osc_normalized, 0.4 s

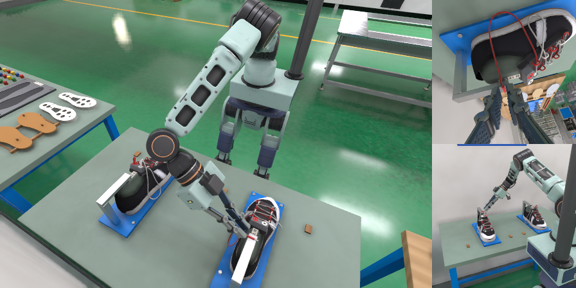R 657 167 180, 1 71 -71, -100 2 0, 12. Base. Camera 892 206 698, -64 -30 -71, -44 90 2

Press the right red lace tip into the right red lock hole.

[0.004, 0.059, -0.090, 0.000, 0.000, 0.000, 0.83, 0.000, 0.000, 0.000]
